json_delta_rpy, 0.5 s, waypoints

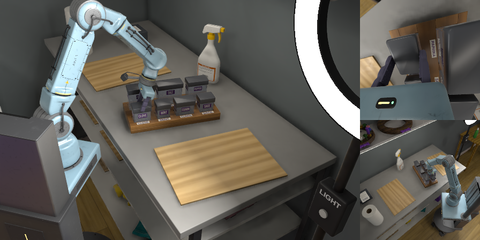R 331 -236 104, -18 29 -94, 86 51 -1, 53. Base. Camera -869 -665 936, 79 17 -59, 23 -97 3

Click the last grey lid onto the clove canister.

{"arm": {"position": {"x": 1.3, "y": 1.0, "z": -1.8}, "rotation": {"roll": 0.1, "pitch": 0.1, "yaw": 0.2}, "grip": 0.93}}
